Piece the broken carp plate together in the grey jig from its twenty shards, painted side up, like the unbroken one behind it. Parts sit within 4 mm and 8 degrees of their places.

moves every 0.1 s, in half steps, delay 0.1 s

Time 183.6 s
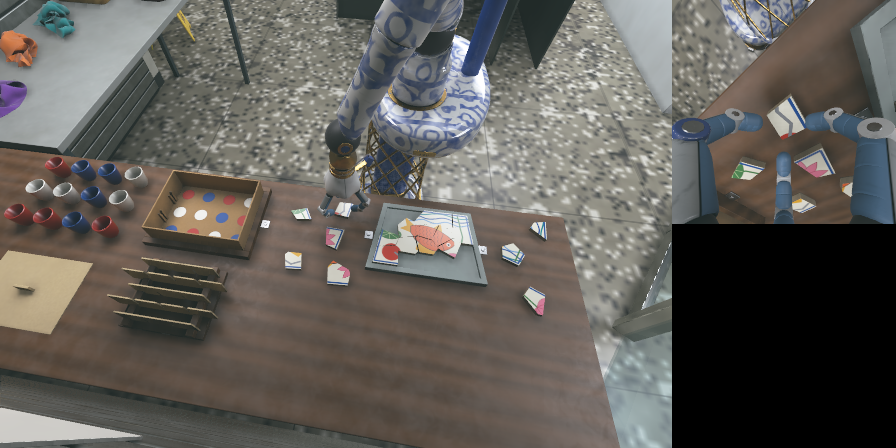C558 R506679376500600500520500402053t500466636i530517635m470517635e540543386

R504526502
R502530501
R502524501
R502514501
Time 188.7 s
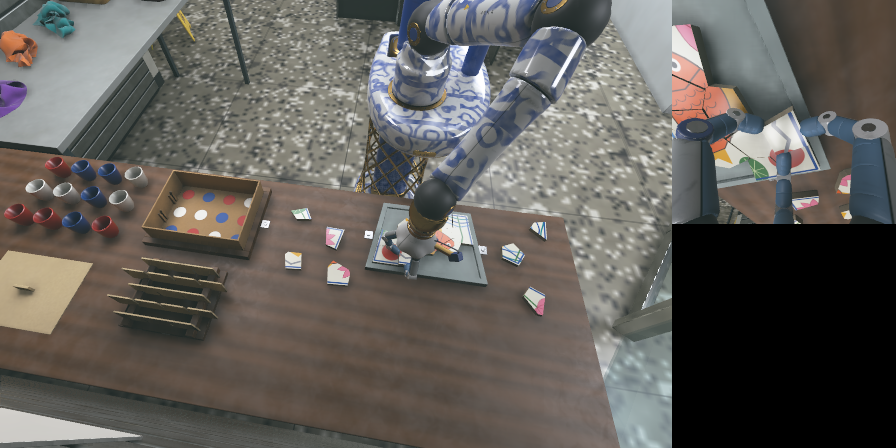C558 R546680338499600501411500455042t500468633i523514632m475514632e589561378

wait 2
Rt500506498i496495498m505494497
Rt500501500i499500500m501500500
R500498500t500499500i501500500m499500500
Rt500499502i501501500m498501500e506504501
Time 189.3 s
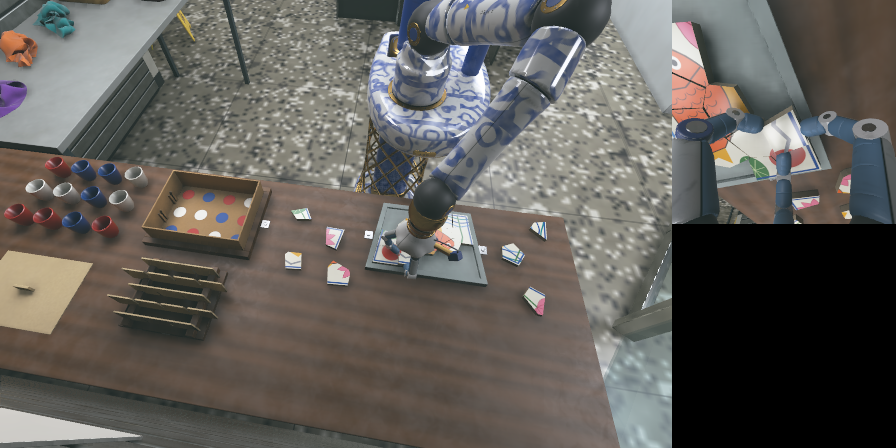C558 R546679338499600501411500455045t500467633i524515632m474515632e589561378

Rt500498503i502501499m498501500
Rt500498503i502501500m498501501
R500500500t500497503i502501500
hold
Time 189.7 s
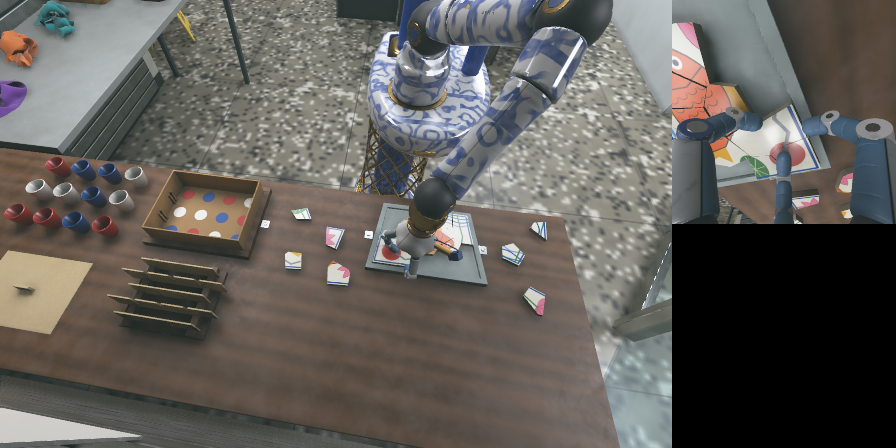C558 R546679338499600501411500455048t500466636i526516632m472516633e590561378

Rt500497502
Rt500498500
Rt500498499
Rt500498498
Rt500498499
Rt500498499
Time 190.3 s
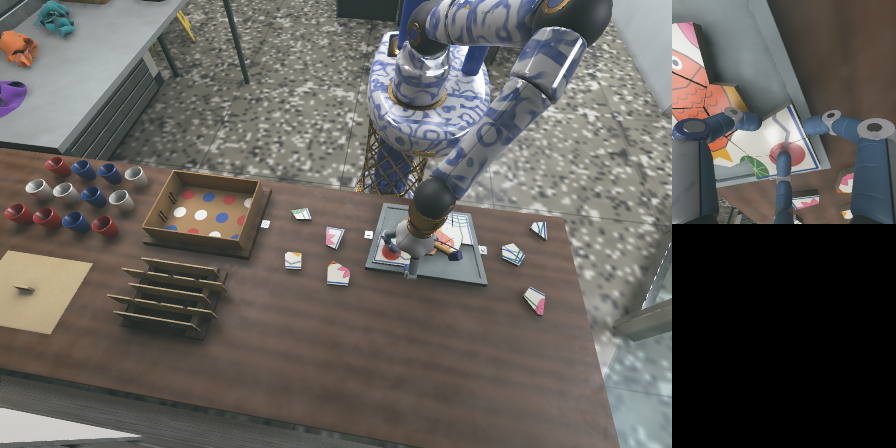C558 R546679338499600502411500455050t500464635i526516632m472516633e589562378

Rt500499503
Rt500500503i501500501m499501501
Rt500502503i503501504m498501503
Rt500502501
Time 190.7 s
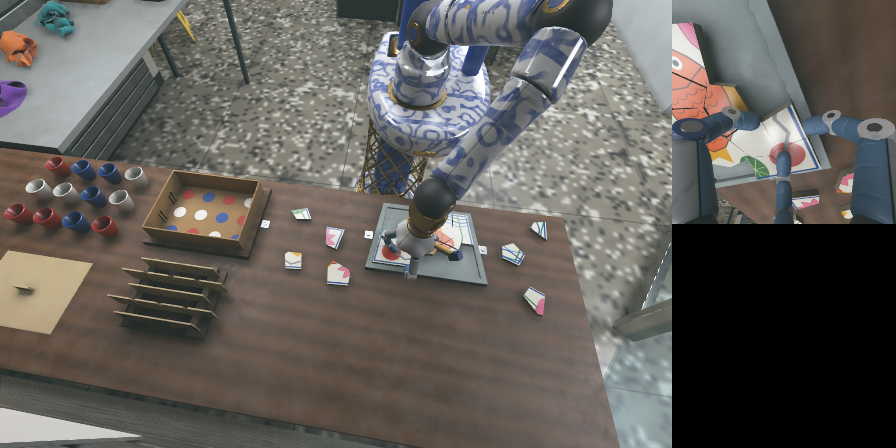C558 R546679338499600502411500455051t500464636i527516632m472516634e590561378

hold
Rt500501499
hold
R498500499t500501498
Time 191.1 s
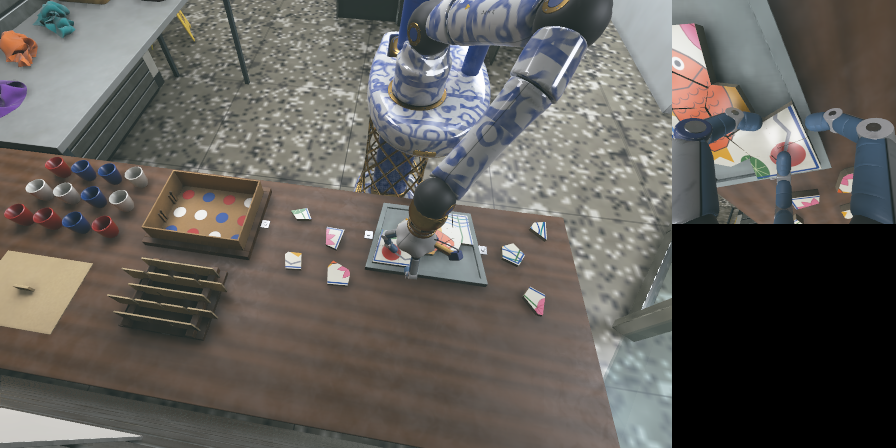C558 R546679338500600502411500455052t500466635i529517636m470517636e589561378

R500498500t500501498
R500496500t500500499
Rt500499502
Ri501500500
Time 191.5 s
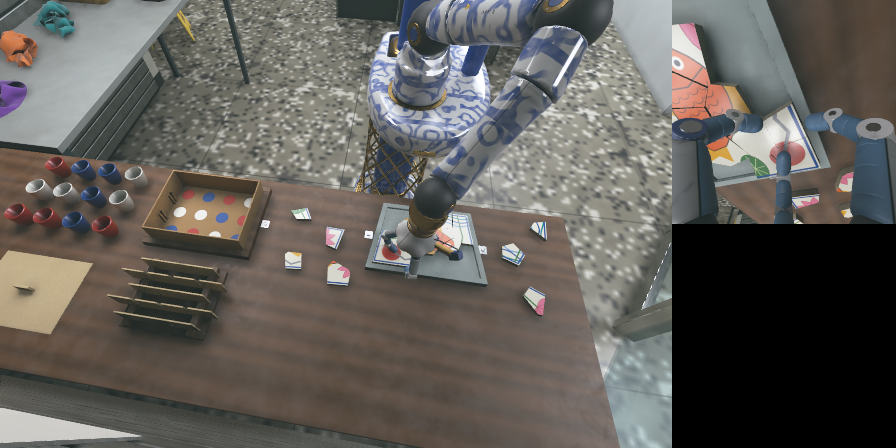C558 R546679338499600501411500455053t500466636i530517636m470517636e590561378

Rt500499502m499501500
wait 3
R500492500t500502498i499500500m501500500
R497486501t500504497i495497498m505497498
R485482509500504500500t500502497i498499497m502499497
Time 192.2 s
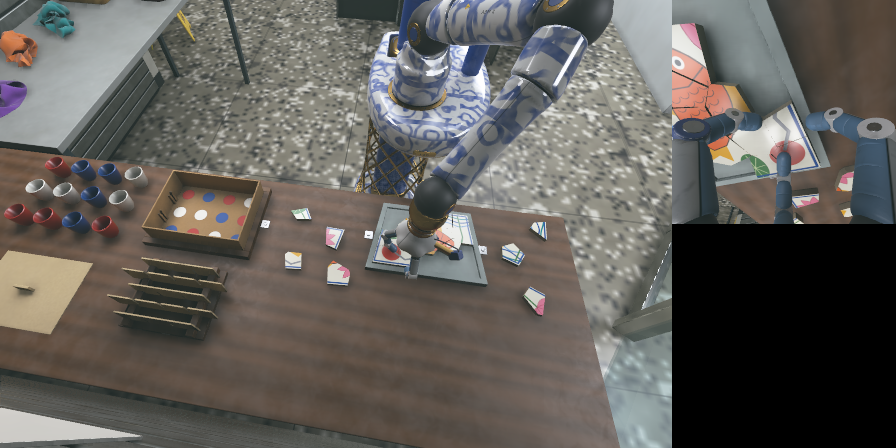C558 R546677338499600501411500455051t500467634i529517636m471517636e590560379

R466484517500512500500t500502500i496498499m504498499
R441488528500520500500t500506498i492496497m508495497
R421492539500528500500t500499500i501501499m499500499
R408496548498536499500e452496485
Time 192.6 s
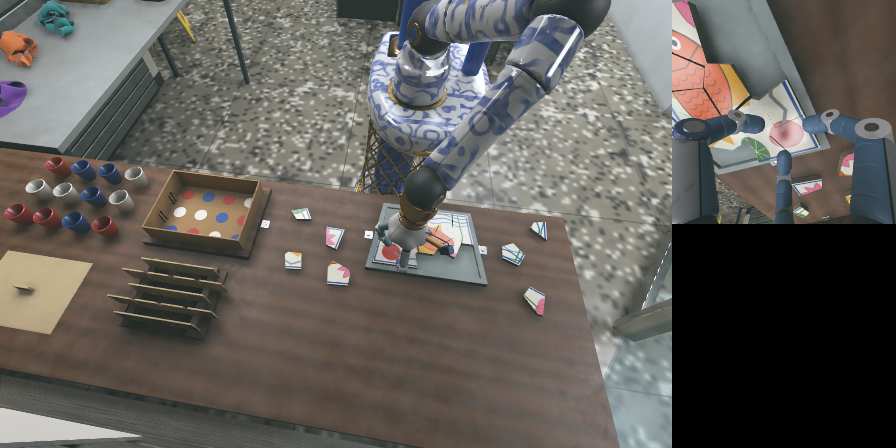C558 R537675342499600501407500464040t500471633i524514633m476514634e583557378

R402496552498542499500i505503501
R397498552499544502500
R397498552499546502500
R399500553500546500500
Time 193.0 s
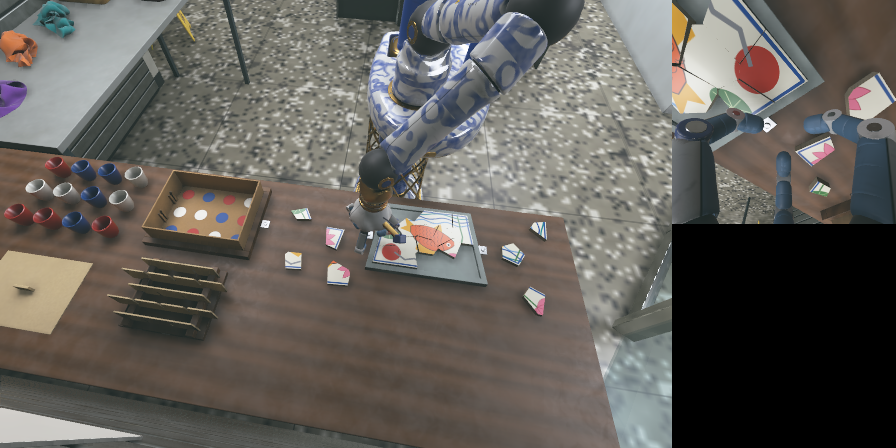C558 R513675354500600500400500498049t500467633i528516633m472516633e571558374

R402500552500546500500e433518483
R400502551500544500500e433524483
R400504551499540502500e430524486
R411508546499534502500
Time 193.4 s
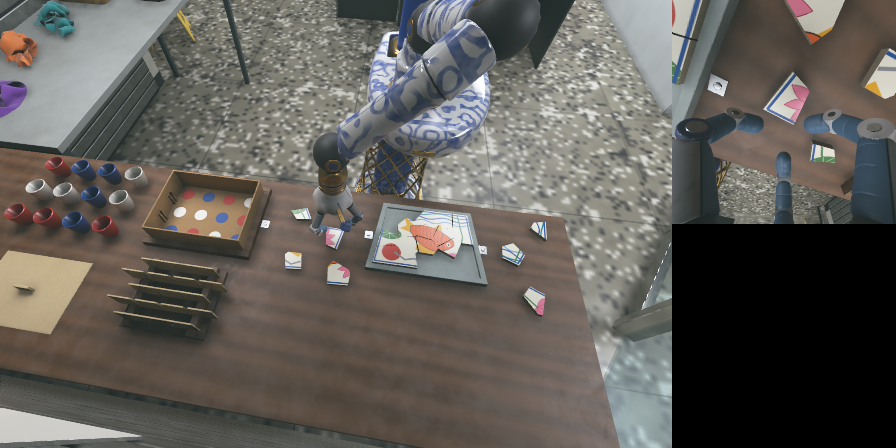C558 R495675364501600500404501526049t500467633i528516634m472516633e556562371

R425512539499526502500
R451518526500516500500
R472520514500508500500
R489514506501504503500
